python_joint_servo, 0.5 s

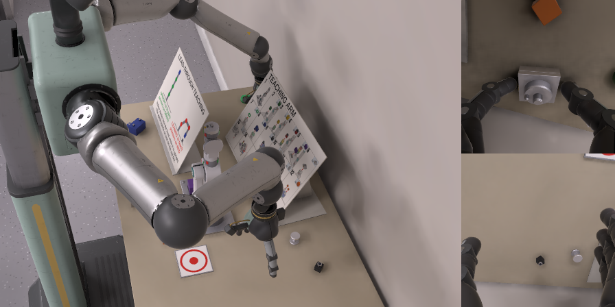R joints 120 74 -130 118 -76 2 33, 418 -407 200, 0 1 -100, -15 99 1, 126, tips 0 -74 144, 23 72 147, 0 72 146, -23 72 147. L joints 82 22 -126 51 -47 7 57, 693 294 18, 20 6 -98, -32 95 -1, 48, tips 0 34 145, 23 -103 129, 0 -31 147, -23 -99 133. Torso joints 700. Base. Camera 63 -1231 1432, 22 67 -71, 96 -28 3
right.servo_j([2.088, 1.284, -2.265, 2.059, -1.325, 0.034, 0.580])
right.gripper.move(0.126)
right.move_thumb(0.000, -0.074, 0.144)
right.move_index(0.023, 0.072, 0.147)
right.move_middle(0.000, 0.072, 0.146)
right.move_ring(-0.023, 0.072, 0.147)
left.servo_j([1.435, 0.388, -2.198, 0.898, -0.813, 0.125, 0.996])
left.gripper.move(0.048)
left.move_thumb(0.000, 0.034, 0.145)
left.move_index(0.023, -0.103, 0.129)
left.move_middle(0.000, -0.031, 0.147)
left.move_ring(-0.023, -0.099, 0.133)
torso.move(0.700)
base.move(0.000, 0.000, 0.000)

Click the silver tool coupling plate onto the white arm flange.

right.servo_j([2.088, 1.283, -2.265, 2.058, -1.325, 0.035, 0.580])
right.move_thumb(0.000, -0.074, 0.145)
left.servo_j([1.432, 0.388, -2.198, 0.895, -0.811, 0.127, 0.996])
left.gripper.move(0.023)
left.move_thumb(0.000, 0.017, 0.141)
left.move_index(0.023, -0.101, 0.130)
left.move_middle(0.000, -0.005, 0.139)
left.move_ring(-0.023, -0.101, 0.131)
